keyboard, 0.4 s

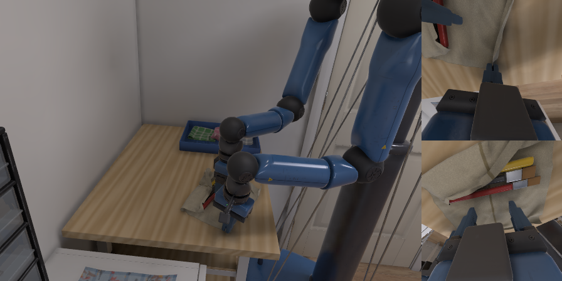R 85 549 745, 1 100 1, 53 -1 85, 74. L 85 564 602, -6 99 16, 84 13 -52, 2. Base. Camera 583, 3 44 90, 100 -6 0

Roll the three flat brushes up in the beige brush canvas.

R> a8 f12 w1 q2
